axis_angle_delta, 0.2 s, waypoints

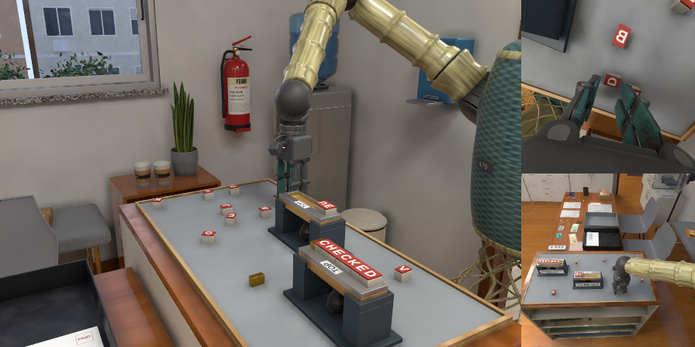R 643 -90 55, 0 0 -100, 46 -89 0, 37. Camera 837 962 445, -10 -95 -31, -99 11 -1

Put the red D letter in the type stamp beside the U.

position: 0.1 0.1 -1.1; rotation: -0.01 -0.01 -1.00 0.5
